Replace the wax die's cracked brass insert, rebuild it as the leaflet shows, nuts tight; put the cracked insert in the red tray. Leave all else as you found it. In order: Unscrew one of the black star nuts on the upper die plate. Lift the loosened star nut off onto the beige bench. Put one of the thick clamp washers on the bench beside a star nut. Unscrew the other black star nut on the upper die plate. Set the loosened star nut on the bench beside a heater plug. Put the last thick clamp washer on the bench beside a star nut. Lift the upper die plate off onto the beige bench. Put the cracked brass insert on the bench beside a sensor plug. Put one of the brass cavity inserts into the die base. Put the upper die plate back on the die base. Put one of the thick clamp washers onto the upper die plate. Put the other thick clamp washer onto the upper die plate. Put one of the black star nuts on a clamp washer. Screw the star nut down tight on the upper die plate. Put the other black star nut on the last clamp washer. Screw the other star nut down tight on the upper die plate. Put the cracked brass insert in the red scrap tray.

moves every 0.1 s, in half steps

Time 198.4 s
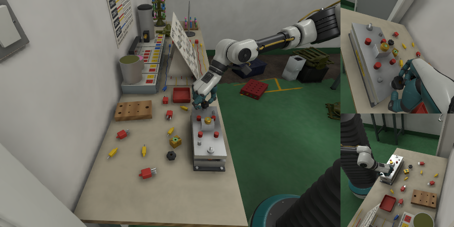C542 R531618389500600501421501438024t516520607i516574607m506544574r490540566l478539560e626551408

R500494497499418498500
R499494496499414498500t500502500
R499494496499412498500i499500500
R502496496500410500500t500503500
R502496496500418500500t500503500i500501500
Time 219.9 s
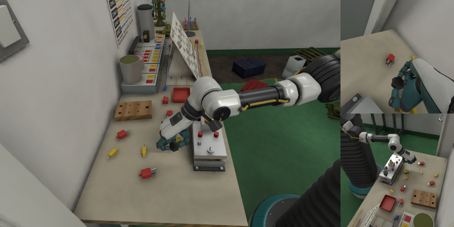C542 R500622344499600501405500469015t517525607i517567608m507544566r490540558l479539553e603567354

R575430482499416498500
R586446480499414498500m500501498r500501499
R592466481499418498500
R592484481499422498500l500501499
R579498484500432497500r499501499
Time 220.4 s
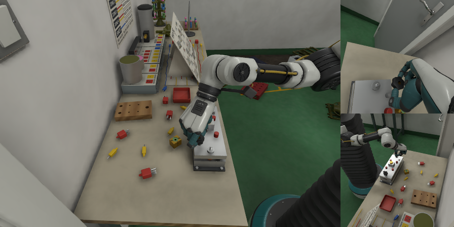C542 R520611339499600501446500416016t517525607i517567608m506545563r490541557l478541552e610569368

R557506488500450497500
R534508491499470498500
R516504495499486498500
hold
hold
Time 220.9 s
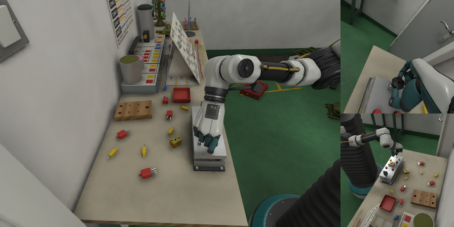C542 R528613337499600501468500405016t517525607i517567608m506545563r490542556l478541551e612569370

hold
R500498500499500498500
R500502500
R500504500
R500506500
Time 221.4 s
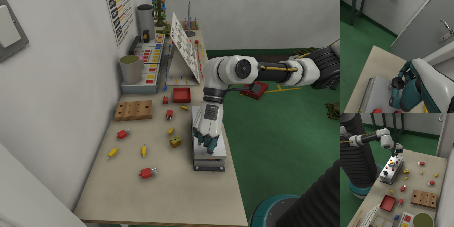C542 R528614338500600500468500405016t517525607i517567608m506545563r490542556l478541551e611569370

R502504499500494500500
R502502499500484500500
R502500496500472500500
R500498497500466500500
R502498499500462500500
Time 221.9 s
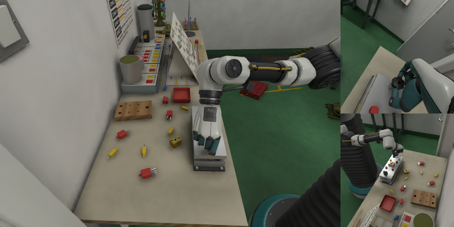C542 R527615337500600500487500401016t518525607i517567608m506545563r490542556l478541551e607567368

R502498499500462500500
R503498498500462500500
R502498499500462500500
R502498499501466502500
R502502499501472502500
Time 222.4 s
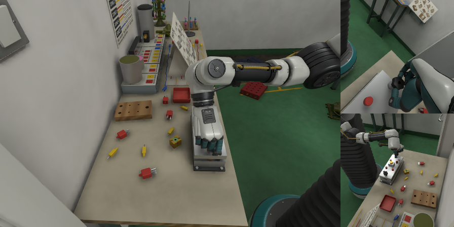C542 R527615337500600500518500402015t518525607i517567608m506545563r490542556l478541551e599563362

R504504499500482500500
R503506500
R503504500
hold
hold
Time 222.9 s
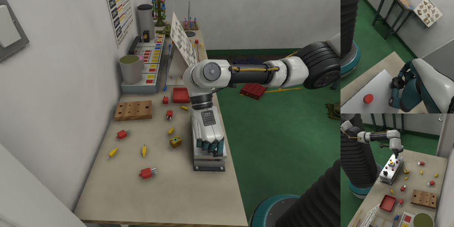C542 R527617337500600499523499403015t518526607i517567608m506545563r490542556l478541551e597562360

R501500502503546500500
R500500503503590500500
R504498505500618500500
R504498505498620501500
R504500505498622501500
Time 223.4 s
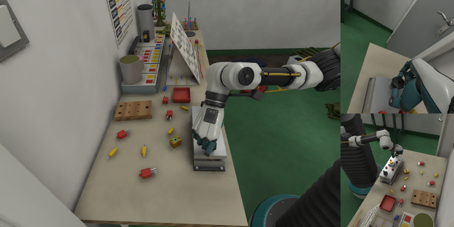C542 R527617338501600500450501414015t518526606i517567608m506545563r490542556l478541551e613571369

R504500502501620502500
R506498501501618502500
R506498501501618502500
R506500501501618502500
R506500501501618502500
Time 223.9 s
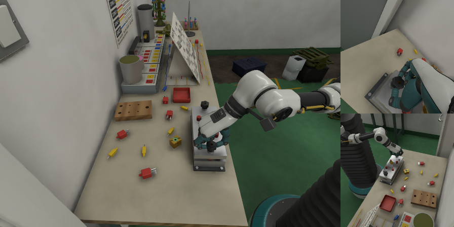C542 R528617338501600500400501493015t518526606i517567608m506545563r490542556l478541551e629579355

R507500499501622502500
R507498499503626500500
R506500498502626499500
R505500496502628499500
R505498496503632500500t499507497r500501500
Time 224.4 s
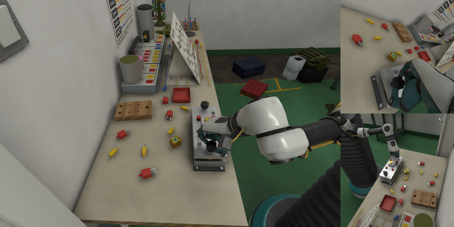C542 R529617338500600499444501583015t518526606i517567607m506545563r490542556l478541551e623577333

R505498496503632500500
R503498495502632499500i502491497
R505498496500594500500t500503499i501496499
R503496498500542500500t501499500i499500500r500499500
R504498499500474500500t501497500i499502500
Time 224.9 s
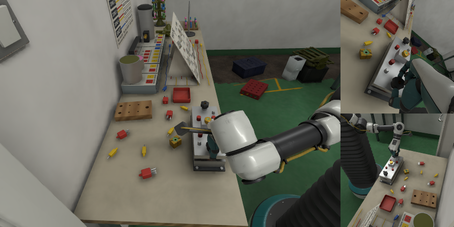C542 R529617337500600500515500599017t518525607i517568608m506545563r490542556l478541551e604565326

R501498502500420500500t500495501i499504500
R501498502500386500500t499493501i499507500m500499504r500499502l500499502
R500494503498372501500t498494500m500498507r500499504l501498505
R498494501498366501500t499498499i500503500m500498508l500499504
R498494501500368503500m500500506r500499506
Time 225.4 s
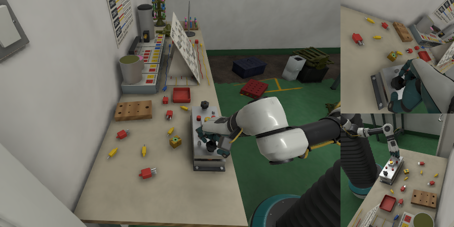C542 R529617338502600499428502569026t516518607i516575608m506543570r490541560l478540555e623577333

R497494500500372503500t500502500m500500504l500500502
R499494498500374503500t500501500m500501503r500500504
R498494497500378503500r500500502
R498494497500378503500r500500502l501500502
R498494497497382502500
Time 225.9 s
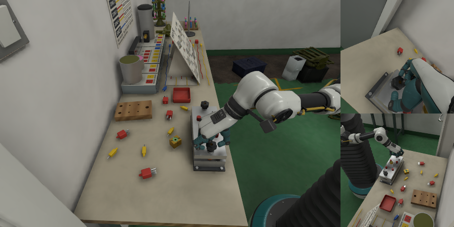C542 R528617338501600501403502475025t516519606i517575608m506544574r490540565l479540558e629579354

R500494497497382502500
R499494496497382502500t500503500i500496500l500499502
R499494496498382501500t500504500i500495500
R499494496497380500500i500495500
R499494496497378500500i501495500
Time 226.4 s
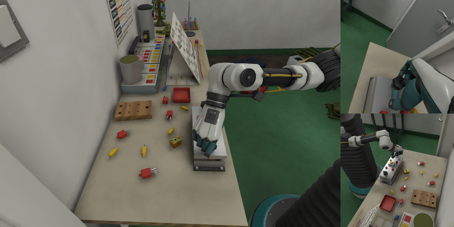C542 R528617338500600501467501406019t516523606i517571608m507544574r490540566l478539560e614571369

R499494496497376500500i500500499
R501494494497418500500t501503500
R503494498497504500500t501503500
R506496501500580500500
R507496502500616500500t500502499i500497500l500501499
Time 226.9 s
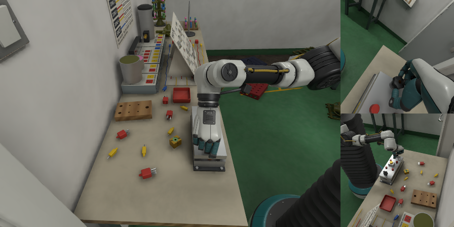C542 R528617338501600501479501402017t517525607i517571607m506544574r490540566l478539560e606567367

R504494499501622502500t500505498i501493498m500500497r500500497l501501498
R500496497500620503500t501507497i502490497l501501497
R499496498500618503500m500500497r500500497
R500496500500618503500t501508498i501491497m500500497r500500497l501500498
R503494500501618502500m500500497r500500497l500500498
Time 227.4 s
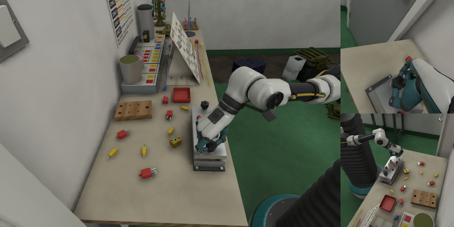C542 R528617338501600500407501464015t517526606i517568607m507544570r490540562l479540556e626577362

R503494500501618502500m500500497l500500498
R503496500501620502500m500500497r500500497l500500498
R503496500502622503500
R502496499504624502500t500508497m500500497r500501497l500501498
R502496499503626500500
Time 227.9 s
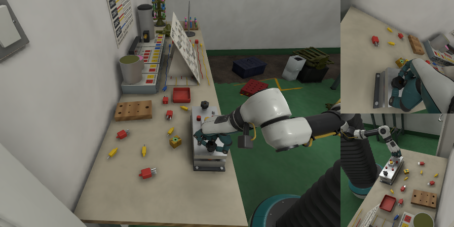C542 R528617338501600499420501559015t518526606i517568607m507544565r490540558l478540553e628579339

R502496499503630500500m500500497l500501498
R503496500501632502500m500501498r500501498l500501498
R503496498501632502500
R504496499500620500500t500506498i501494498r500501499
R503494500502576499500t500502500i500498500m500499501r500500501l500500501
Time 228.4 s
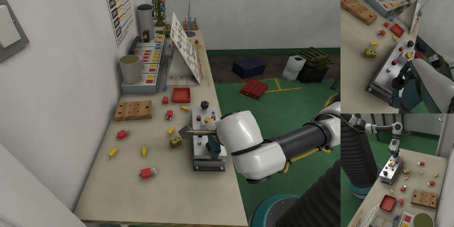C542 R528617337500600500511500599016t517526606i517568607m507545563r490542556l478542551e607567326

R504494502502516499500t500499500i500501500r500499501l500499501
R504496502500450500500t500497500i500504499
R504498502497404500500t500495500i500505499r500500501
R504498502498376501500t499494501i499506500m500500505r500499502l500500503
R501496502498368501500t499496500i499503501m500500506r499501505l501499503
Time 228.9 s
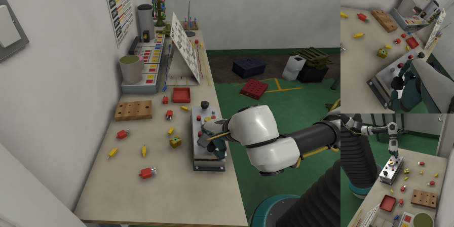C542 R529617338501600499457501590024t517520607i517574607m507544566r491540559l478541553e616573329

R500496500501366502500m500499507r500499504
R497496500500368503500t500500499m500500506r500500503l501498503
R499496498500372503500r500500502l501499503
R499494498500374503500r500500502
R500494497498376504500r500500502l500500502
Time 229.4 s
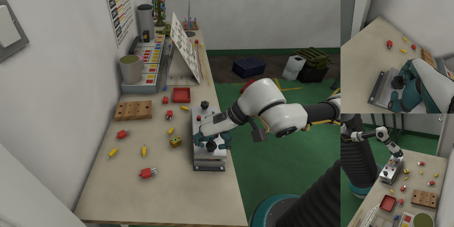C542 R528617338502600501400502507025t517519606i516574608m507544573r490540564l479539558e630580346

R499494496498378504500m500500501r500500502
R499494496497380502500m499500501r500500502l500500501
R499494496498380501500l500500501
R499494496498382501500t500505500i501495500
R499494493497380502500m500500501
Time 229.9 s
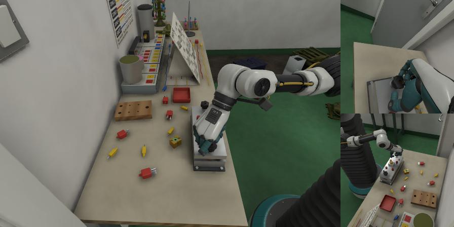C542 R528617338501600502439502421022t517521606i517572608m506543574r490540566l479539559e620574367

R499494493496378501500t500504500i501495500
R501494494496376501500
R502494496497378500500i500500499
R503494495497412500500t500502500
R503494495497458500500
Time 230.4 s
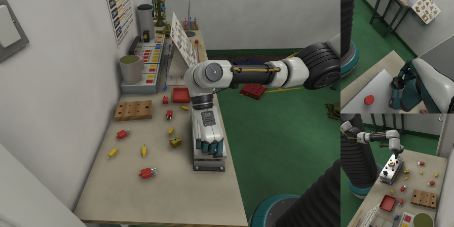C542 R528617337501600500522500402018t517524606i517570607m506543574r490540566l479539559e598563361

Rt500499500i500499500
Rt500503499i500496499m500500498r500500499l500501499
Rt500507498i501492498m500500497r500500497l501500497
R502498499501516502500t500509497i501491497l501501497
R500498500501558502500m500500497r500500497
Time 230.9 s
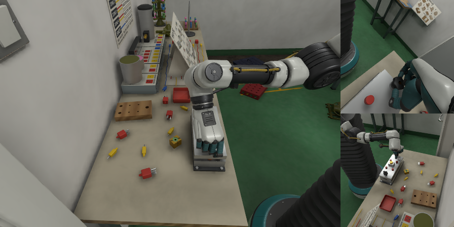C542 R528617337500600500516500401015t517525606i517568607m506543572r490540563l479539557e598563361

R501498502501596502500t501510497i501492497m500500497r500500497l501501498
R504496502500616500500m501500497l500500498
R503496500500620500500t501509498m501500497r500500497l500500498
R503496500500620500500m500500497r500500497l500500498
R502496499500620503500
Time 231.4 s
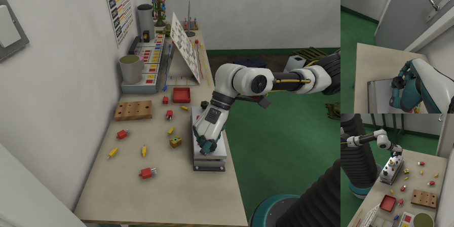C542 R528617338501600500429501430015t516526606i517568607m506543567r491540559l479540554e619574368

R502498499500618503500m500500497r500501498l500501498
R503498500501616502500
R503498500503616500500
R503498500503620500500m500501498r499501499l500501499
R502498499503620500500
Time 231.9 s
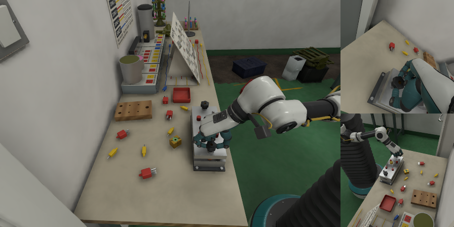C542 R528617338501600499402501520015t517526606i517568607m507544564r490541557l478541552e630580348

R503498498503624500500
R503498498503626500500m500501499r500501499
R503498498503628500500
R503498498502630499500
R502496499502632499500
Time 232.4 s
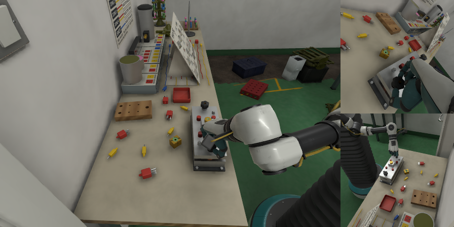C542 R529617337500600499471501596016t517526606i517568607m507545562r490542556l478542551e618574330

R502496499502624499500t501506498i501494498
R503496500503580500500t500502499i500498499
R503496500501524502500t500499500i500501500
R503496500498456501500t500497500i500503500
R502498503497408500500t500495500i500505500
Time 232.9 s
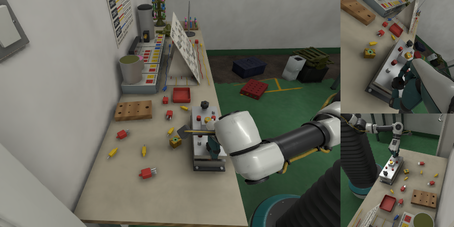C542 R528617337500600500498500600019t516523606i517570607m507545562r490542556l478542551e606567326

R504498502499378498500t500494500i499505500m500499505r500500503l500499501
R501498502500370500500m500498507r500499504l500498505
R500496500500368503500t500498500m500499508r500500505l500499504
R497496500500370503500m500500506r500500504l500499503
R499496498500372503500t500501500m500500505r500500503l500500502
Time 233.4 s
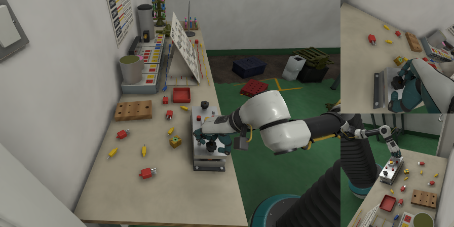C542 R528618338501600501412501547026t516519606i516575607m507544571r490542562l478540556e627578337

R499494498498376501500
R500494497497378502500r500500502l501500502
R499494496497380502500r500500502
R499496496497382502500l500500502
R498494494498382501500r500499501l500500502
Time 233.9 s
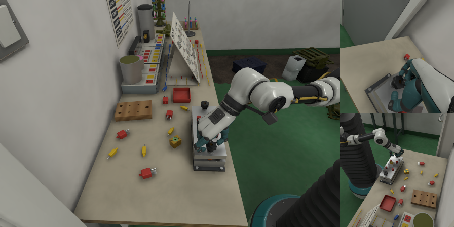C542 R528618338501600501412501452025t516519606i516575607m507543574r490542565l478540558e627578360

R498494494497382500500t500504500i500496501r500498502l500499502
R499494493497380500500
R501494494496380501500i501495500
R501494494496378501500i501495500
R501494494497380500500t501503500i501495500
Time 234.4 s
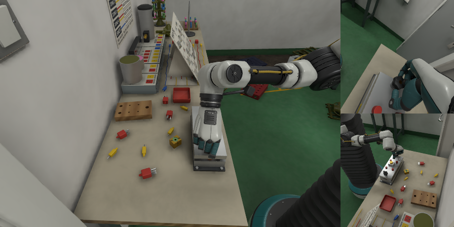C542 R528618338500600501493501400018t516523607i517570608m507543574r490540566l478539560e608568367

R502494496497440500500i500499500
R502494499499530498500t501503500i500500499
R504496502500598500500t499502498i500497498r500501499l501500499
R506496501498620501500t500504498i501492497m500500497r500500497l501500497
R504496499498622501500t501507497i502489496
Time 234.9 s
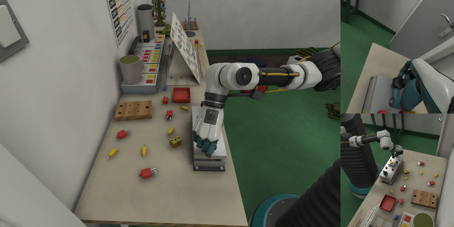C542 R528618338501600500454501411015t516526606i517568607m507543572r490540565l479539558e613570369

R502496499498618501500m500500497r500500497
R502496499500618503500t501507498i502489496m500500497r500500497l501501497
R503494500500618503500i501490497m500500497r500500497
R503494500501616502500m500500497r500500497
R503496500501620502500m500500497r500500497l500500498
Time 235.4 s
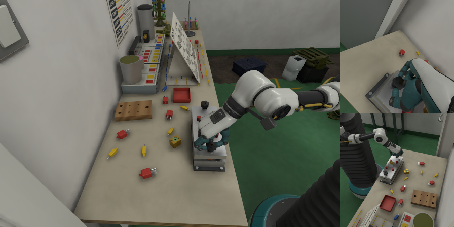C542 R528617338501600499401501488014t517526606i517567608m507544568r490540560l479540555e629579356

R503496500503620500500
R504496499503624500500m500500497r500501497l500500498
R504496499503624500500
R503496498503628500500
R503496498503630500500m500501498r499501499l500501499
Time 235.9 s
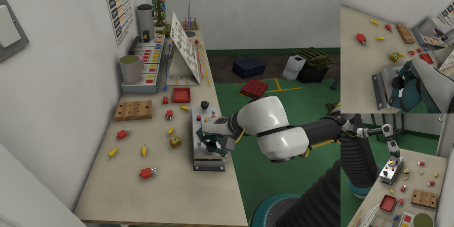C542 R528618338501600499440501580014t517526606i517567608m507544564r491541557l479540552e624577334

R503496498503632500500
R503496498501632502500
R503494498501608502500t500504499i501495498
R503494500502558499500t500501500i500499500m500499501l500499500
R503496500500496500500t500498500i500502500r501500500
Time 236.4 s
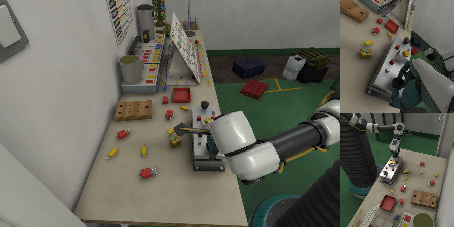C542 R528617337500600500516500599016t517525607i517568608m507544563r490541557l478540552e604565326

R503496500500436500500t500496500i500504500
R504498502498394501500t499493501i499507499m500500502r500500502l501500502
R502496503500372500500t499493501m500500506r500498503l501500503
R501496502500368500500t499497500i499503500m500500506r500499506
R500496500501368502500t500500499m500500506r500499504l500499505
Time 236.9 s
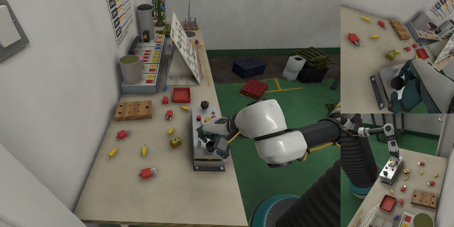C542 R529617338502600500433501574026t516518607i516575608m507543569r491540561l479540555e622576332

R499496498500372503500i500499500m500500505r500499503
R499496498500374503500r500500502l500500504
R498494497498376501500r500500502l500500502
R498494497498378501500
R498494497497380502500t500503500i500496500m500500501r499501502
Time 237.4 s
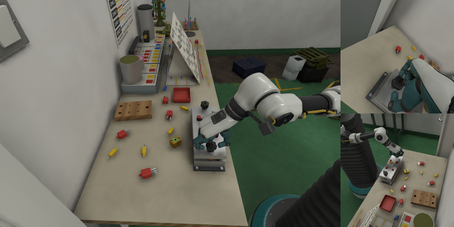C542 R528618338501600501402502481025t516519606i516574608m507543574r491540565l479539559e629580352

R500496497497382502500t501504500i501495500
R499494496497382502500i501495500
R499494496497380500500t500503500i500495500
R501494494497380500500i500500499
R501494494497394500500t500503500i500501500
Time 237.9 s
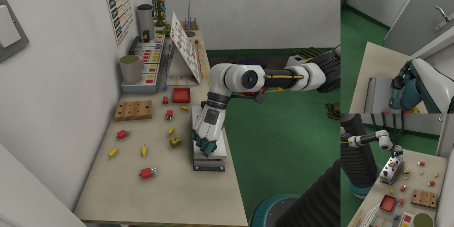C542 R528618338500600501461501408018t517524606i517570608m507543574r490540566l478539559e615572368

R502494496496436501500t500503500
Rt500499500i500498500
Rt500503498i501495498m500500498r500500499l501500499
Rt500506498i501491497m500500497r500500497l501500497
Rt501508497i502491496m500500497
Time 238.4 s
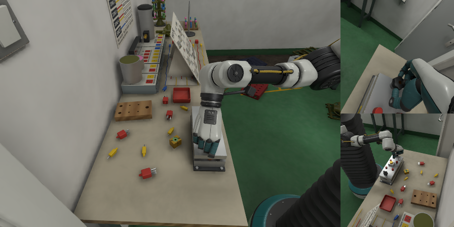C542 R528617337500600500479500402015t517525606i517568607m507543572r490540564l479539558e609569368

Rt501509498i502491497m500500497r500500497
R502496499500516500500m500500497r500500497l501501497
R502496499500558500500i501491497m500500497
R503496500503596500500m500500497r500500497
R504496499501614502500m500500497r500501497l500500498
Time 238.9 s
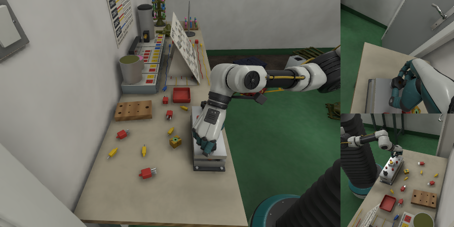C542 R528617338501600501440501420014t517526607i517568608m507543568r490540560l479540554e616572369

R503498500501616502500
R503498500498616501500m500500497r500501497l500500498
R503498500501618502500
R503498500501618502500
R504498499503618500500m500501498r500501499l500501499
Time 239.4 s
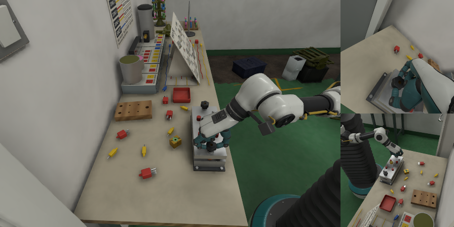C542 R528617338500600499400500505014t517526607i517568608m507544564r490541557l479540552e630580352

R503498498502620499500
R503498498502624499500
R503498498503626500500r499501499l500501500
R503498498503630500500
R503498498502632499500
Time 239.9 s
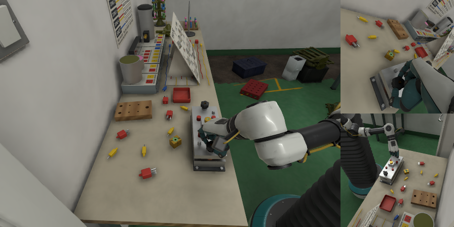C542 R529618338500600499454500589015t517526606i517568608m507544563r490543556l478542551e622576332

R503496498502634499500
R503496498502616499500t500506498i501494498
R503496500502568499500t500501500i500499500
R503496500500510500500t500498500i500501500
R503496500500446500500t500496501i499503500
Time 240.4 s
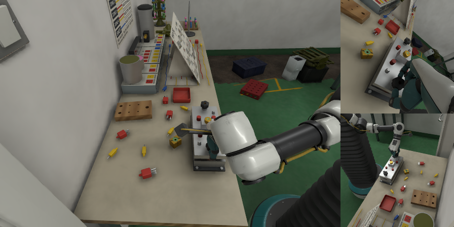C542 R528617337500600500510500600017t517524607i517569608m507544563r489543556l478542551e604565326

R503498500500402500500t500494500i499506499m500500501r500500501l500500501
R504498502500376500500t499494501i499506500m500499506r500500503l501498503
R501496502500368500500t499497499m500498507r500499503l500499503
R498496501500368500500i500501500m500499507r500498506l501498505
R497496500500372503500m500500506r500499504
